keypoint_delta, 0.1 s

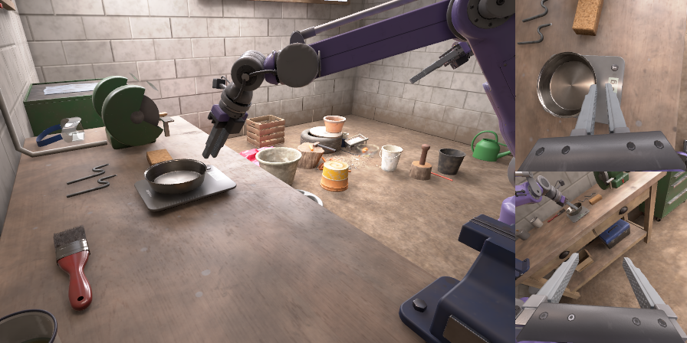R 503 125 978, -85 50 -17, 6 42 91, 80. L -123 276 721, -45 86 25, 71 17 69, 15. Camera 363, -1 42 91, 100 1 0

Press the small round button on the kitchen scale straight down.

R500500500 L500499515497493509518503527
